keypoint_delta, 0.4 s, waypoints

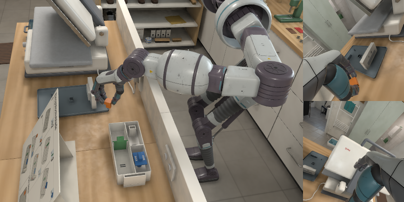R -78 480 1443, 0 100 0, -100 0 -8, 119, tips 21 -14 152, 30 130 154, 6 130 155. L -98 830 1008, -1 100 0, 94 1 -34, 22, tips 22 -38 152, 30 -80 154, 5 -80 154. Base. Camera 956, 6 63 77, 100 -9 0

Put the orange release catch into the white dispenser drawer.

R500500500500500500500500500t500500500 L553500463490500511515500485t503471489i499520493m501510496 B500500500
